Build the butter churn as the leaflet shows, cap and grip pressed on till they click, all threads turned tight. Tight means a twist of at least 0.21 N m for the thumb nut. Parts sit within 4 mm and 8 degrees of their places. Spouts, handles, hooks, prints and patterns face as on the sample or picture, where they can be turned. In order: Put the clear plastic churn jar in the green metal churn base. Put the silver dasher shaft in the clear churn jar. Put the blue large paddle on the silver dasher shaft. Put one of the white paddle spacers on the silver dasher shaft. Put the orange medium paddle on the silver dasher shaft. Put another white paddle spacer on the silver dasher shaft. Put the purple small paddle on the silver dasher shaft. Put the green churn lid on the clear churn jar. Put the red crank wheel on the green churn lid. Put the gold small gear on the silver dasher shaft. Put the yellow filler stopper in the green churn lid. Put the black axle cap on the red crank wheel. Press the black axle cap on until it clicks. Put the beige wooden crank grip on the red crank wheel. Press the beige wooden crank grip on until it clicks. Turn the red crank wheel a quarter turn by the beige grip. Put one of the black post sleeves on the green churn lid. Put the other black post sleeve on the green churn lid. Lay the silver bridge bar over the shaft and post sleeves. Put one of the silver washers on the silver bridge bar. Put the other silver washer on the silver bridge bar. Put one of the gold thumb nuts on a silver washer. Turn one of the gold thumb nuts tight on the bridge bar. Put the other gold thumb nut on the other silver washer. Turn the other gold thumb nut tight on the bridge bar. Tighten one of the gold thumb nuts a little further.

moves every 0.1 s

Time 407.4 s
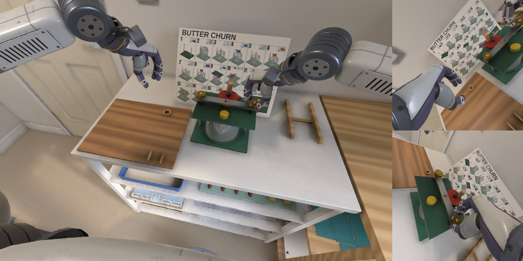C551 R545590355500600500454500589019t516530624i525562625m507565625r490543556l478541551e622543283 L467576366500600500449500414031t515476624i524431625m506430626r490460566l479461559e382543306 E512551

R501500500500547500500
R501500500500554499500
R501500500500547499500
R502500500500528499500
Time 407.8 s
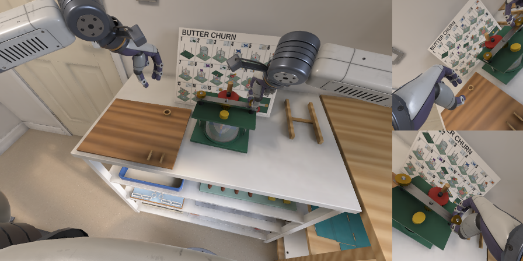C551 R545590356500600500522500598018t516530624i525562625m507565625r490543556l478541551e615544291 L467576366500600500449500414031t515476624i524431625m506430626r490460566l479461559e382543306 E512551

R502500499500510500500
hold
hold
R502500499499522500500
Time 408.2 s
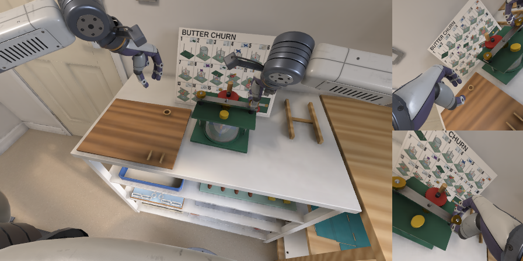C551 R545590356500600501525500597018t516530624i525562625m507565625r490543556l478541551e613544292 L467576366500600500449500414031t515476624i524431625m506430626r490460566l479461559e382543306 E512551

R502500499499544500500e469495524
R501501499499557499500e456482529
R501501499499554499500e454467523
R501500498499536499500e468471513
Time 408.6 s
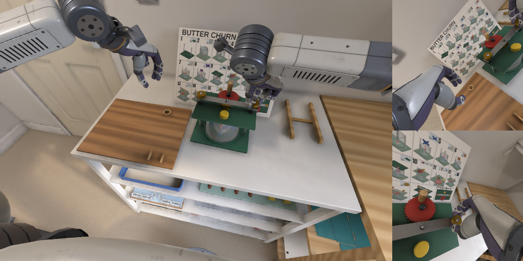C551 R545590356500600500582500557018t515530624i525561625m507565625r490543556l478541551e599537301 L467576366500600500449500414031t515476624i524431625m506430626r490460566l479461559e382543306 E512551

R501500498500517500500
hold
hold
R501500498499500500500
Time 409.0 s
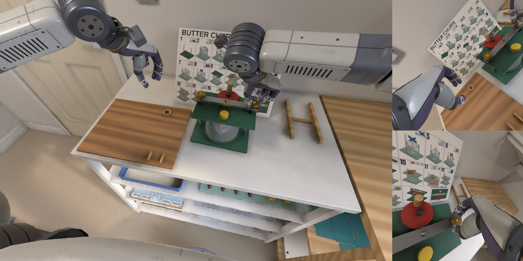C551 R545590356500600501586500550018t514530624i525561625m507566625r490543556l478541551e595534302 L467576366500600500449500414031t515476624i524431625m506430626r490460566l479461559e382543306 E512551

Rt503518494i498492497m499489495
Rt501500500i500500501m500499500
Rt500498500i500502500m500502500
Rt500497500i500504500m500504500
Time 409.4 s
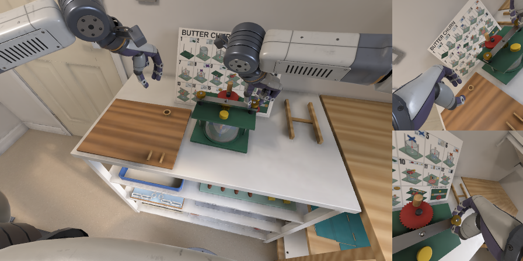C551 R545590356500600501586500550022t515527624i525563626m507567626r490543556l478541551e595534303 L467576366500600500449500414031t515476624i524431625m506430626r490460566l479461559e382543306 E512551

Rt500493500i500508500m500507500r500499502l500499501
Ri499509500r500500504l500499504
Rt500496500i499506500m500502500r500499504l500499503
Ri499502500r500497504l501498503
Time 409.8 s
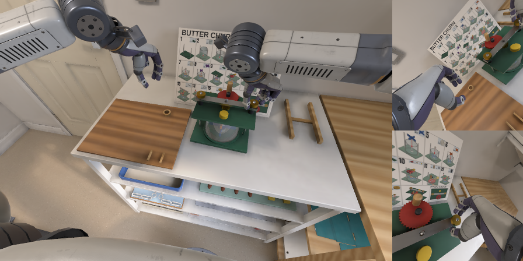C551 R545590356500600500586500550036t514521624i524572625m507573626r490542560l478540555e595534303 L467576366500600500449500414031t515476624i524431625m506430626r490460566l479461559e382543306 E512551

R500500500500488500500t501501500r500497504l501499504e508494494
R500500500500466500500r500498504l501499504e525491483
R501500499500448500500r500500502l500501503
R502500498500440500500r500500502l500500502e546504468
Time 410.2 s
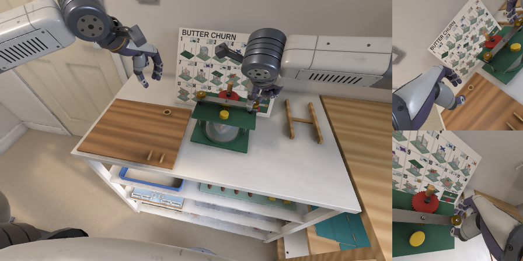C551 R545590356500600500553500585035t515522624i524572626m507572625r490540564l479539559e603532297 L467576366500600500449500414031t515476624i524431625m506430626r490460566l479461559e382543306 E512551

R501500499500440500500
R501499500500440501500r500500502
R500500500500443501500e532514472
R501500500501448501500
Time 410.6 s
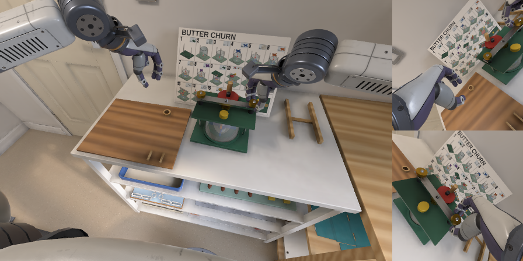C551 R545590355501600499478501597035t515522624i524572626m507572625r490540566l479539560e618537285 L467576366500600500449500414031t515476624i524431625m506430626r490460566l479461559e382543306 E512551

R500499500501452501500
R500500501500454501500
R499500500500455501500
R497500498500453501500i501495499e496531509
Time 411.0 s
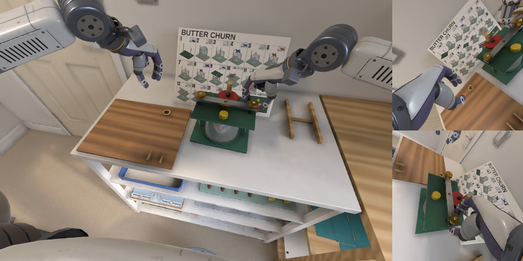C551 R546590356501600500430500572037t515522624i522576626m507572625r490540566l479539560e622542282 L466576366500600500449500414031t515476624i524431625m506430626r490460566l479461559e381543306 E512551

R496500496499450500500i502493499e488543519
R495500494498446500500i503492499e478540525
R495501492498441500500i504492499e469523531
R496502491498441500500t500504500m500495500e463510533
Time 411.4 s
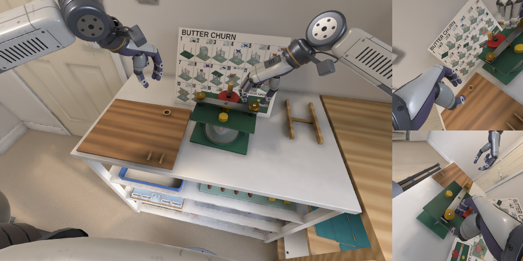C551 R546589357500600502400500502035t515522624i520572625m507572625r490540566l479539560e615555290 L467576365500600499449500414031t515476624i524431625m506430626r490460566l479461559e382543306 E512551

R497503491498457500500i504495500e471505524
R499504492498479500500i504499501m500495500e485503512
Rt500503500i501502500m500495500e496498504
Rt500503500m500495500
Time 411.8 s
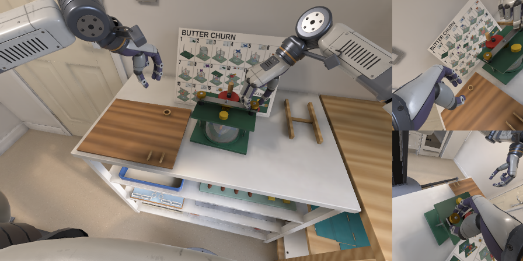C551 R545589356499600500403499474026t515527624i524571625m507566626r490540566l479539560e608556297 L467576366500600500449500414031t515476624i524431625m506430626r490460566l479461559e382543307 E512551

Rt500503500m500495500
Rt500503500m500500499
Rt500503500i500501500
Rt499503500
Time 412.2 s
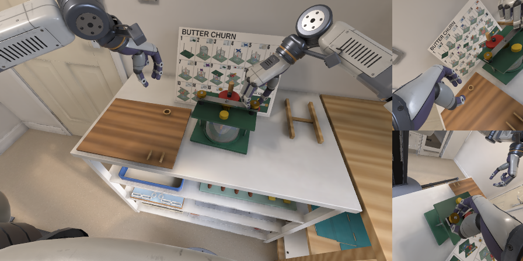C551 R545589356499600500403499474024t515529624i524571625m507565625r490540566l479539560e608555297 L467575366500600500449500414031t515476624i524431625m506430626r490460566l479461559e382543306 E512551

Rt500503500
Rt500499500
Rt501508498i499496500m499495499r500501499l500500499
Rt501516494i499492498m499492497r500500497l501500497
Rt501516495
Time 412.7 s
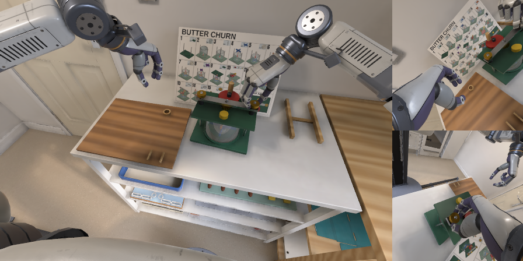C551 R545589356500600500403500474019t515532624i523570625m506563624r490540564l479539558e608555297 L467575366500600500449500414031t515476624i524431625m506430626r490460566l479461559e382543306 E512551

R500500500500502500500t502518494i499492498m500492497r500500497
R499499499500519499500t502521492i499490498m500491496r500500497l501500497
R500500499500540499500t503523491i499489498m500490496
R500500499500554500500t503525489i498488497m499489495r500500497
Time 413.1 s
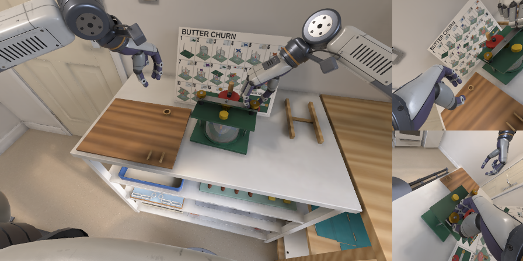C551 R546589356501600500400501508015t512534623i525569625m506559623r491540561l480539555e613555293 L467575366500600500449500414031t515476624i524431625m506430626r490460566l479461559e382543306 E512551

R499500499500554501500t506529487i497485496m499491496r500500497l500500498e530488471
R498499499500538501500t509531486i497483495l500500498
R497499498501518501500t510531486i498483495m500493498r499501498l500501498
Rt512530486i498481494m500497501r499501498
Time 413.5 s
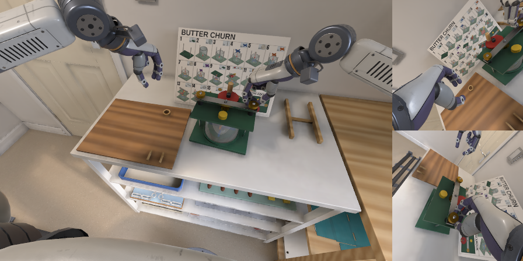C551 R546590356499600500413499550005t509540622i524567624m505551620r490540558l479540552e621552285 L467576366500600500449500414031t515476624i524431625m506430626r490460566l479461559e381543306 E512551

Rm500493498l500501499
Ri497479494m500493497r500501499l500501499
Rt513530485i496479493m500492496
Rt514531485i496478493r500501499l500501499
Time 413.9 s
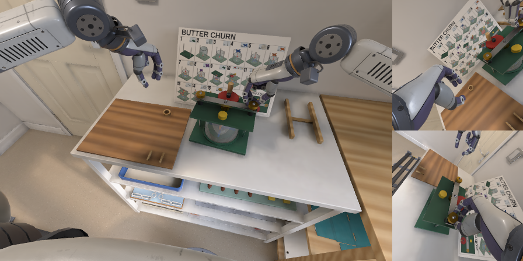C551 R546590356499600500413499550003t510540622i524567625m506550621r490541557l479541551e621552284 L467576366500600500449500414031t515476624i524431625m506430626r490460566l479461559e382543306 E512551

Rt513529486i496480493
Rt506514496i499491498m499497499
Rt499500500i501500500m500501500r500500501l500499501
Rt499498500i501503500m500503500
Rt500496499i500505500m500505500
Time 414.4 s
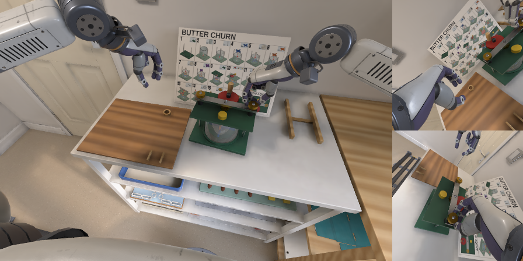C551 R546589356499600500413499550007t509537623i525568625m506551621r490541557l478541552e621552285 L467576366500600500449500414031t515476624i524431625m506430626r490460566l479461559e382543306 E512551

Rt503484500i500513500m500518502r500500502l500500502
Rt506475500i499515500m500527503r500498503l500500503
Rt506477501i499509500m500524503r500499506l500499503
Rt503489501i499500500m500513502l501498503
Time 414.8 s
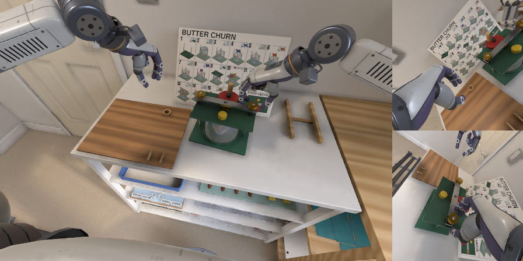C551 R545590356499600500413499550048t514515623i525582625m506576624r490540561l478540555e621552285 L467576366500600500449500414031t515476624i524431625m506430626r490460566l479461559e382543306 E512551

Rt501499501i499497500l501498503
Rr500500502l501499503
Rr500500502
hold
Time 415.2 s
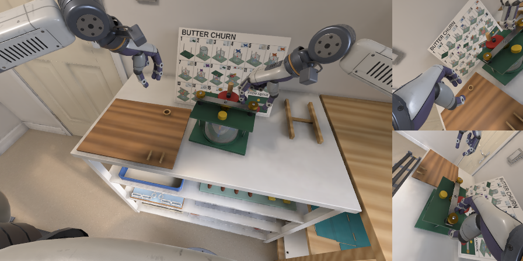C551 R545590356499600500413499550050t515514624i524579625m506580625r490540565l479538558e621552285 L467576366500600500449500414031t515476624i524431625m506430626r490460566l479461559e382543306 E512551

R499500497500495499500r500500501l500501501
R498500494500487499500t500502500i500498500m500498500l500501501
R497500494499487500500t500505500i500495500m500496500
R499500497i500495500l500500501
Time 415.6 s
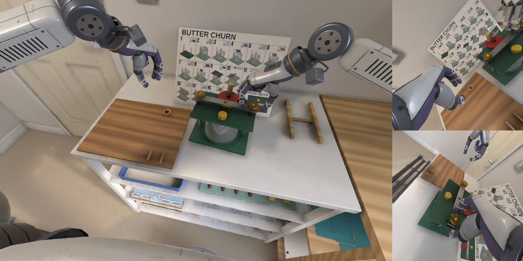C551 R545590354500600500407500538045t515517624i524576625m506577625r490540566l479539559e620553286 L467576366500600500449500414031t515476624i524431625m506430626r490460566l479461559e382543306 E512551

R500500499500498500500t500505500i500495500m500496500
Rt500504500i500495500m500496501
Rt500504500i500495500m500496501
Rt500504500i500495500m500496500
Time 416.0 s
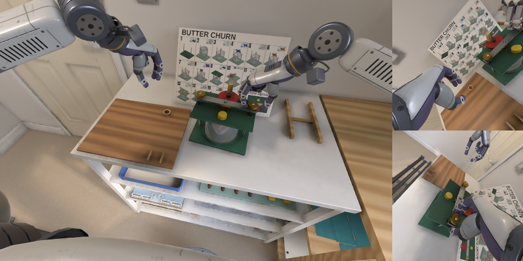C551 R545589354500600500407500537035t515522624i524570625m506572626r490540566l479539560e620553286 L467576366500600500449500414031t515476624i524431625m506430626r490460566l479461559e382543306 E512551

Rt500504500i500495500m500494500
Rt500504500i500495500m500494500
Rt500504500i500500499m500495500
Rt500504500i500501500m500494500
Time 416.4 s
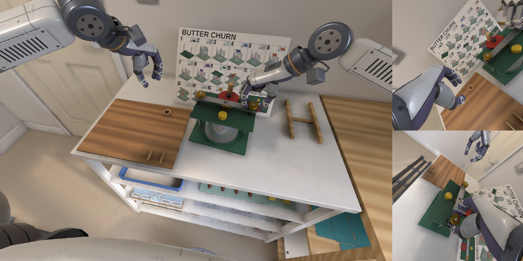C551 R545589354500600500407500537026t515526624i524569625m506566626r490540566l479539560e620553286 L467576366500600500449500414031t515476624i524431625m506430626r490460566l479461559e382543306 E512551

Rt500504500m500497500
Rt500505500m501500500
Rt500502500i500498500m500497499
Rt501516495i499491498m500490496r500501499l500500498
Rt503528488i498484495m499483492r500500497l501500497
R500500500500501500500t504535484i497481494m499480491
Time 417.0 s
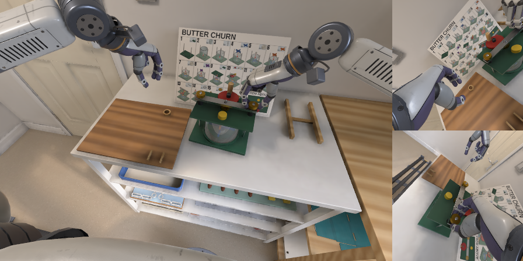C551 R545590354500600500407500537021t515530624i524568625m506564625r490540564l479539558e620553286 L467576366500600500449500414031t515476624i524431625m506430626r490460566l479461559e382543306 E512551

R500500500500513500500t503526490i498486496m500485494r500500497l501501497
R500500499500531500500t502524491i498487496m500488495r500500497
R499500499500544500500l500500498
R499500499500548500500t505527489i498487496m499487494r500500497l500500498
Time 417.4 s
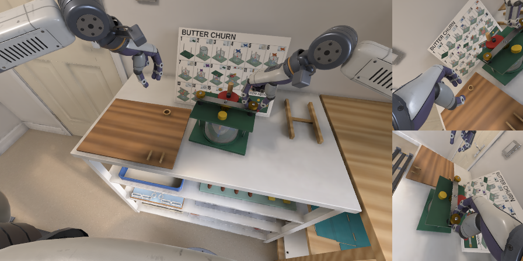C551 R545590354500600500420500560019t512531624i524567625m506563625r490540561l479540555e623550283 L467576366500600500449500414031t515476624i524431625m506430626r490460566l479461559e382543306 E512551

R499500500500549500500t509530487i498486496m500484493l500500498e499498502
R500499500500537500500t512533485i497485495m500482491r500501497l500501498
R500499501501519500500m499481491l500501498e496507505
Rt513533484
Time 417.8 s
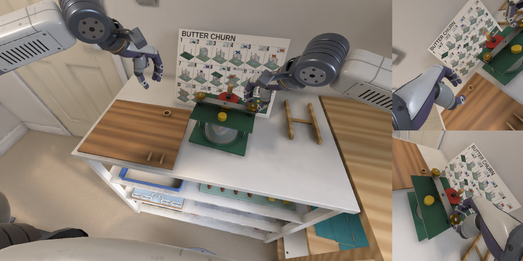C551 R545591353499600500463500593017t509532623i524565625m507564625r491541558l479540553e622551283 L467577366500600500449500414031t515476624i524431625m506430626r490460566l479461559e382544306 E512551

Rt514533484r499501499l500501499
Rt514533484i497484494m501486493r499501499l500501499
Rt509522492i498488497m501493497r500501499
Rt501505499i499497500m500499500r501500500l500499500
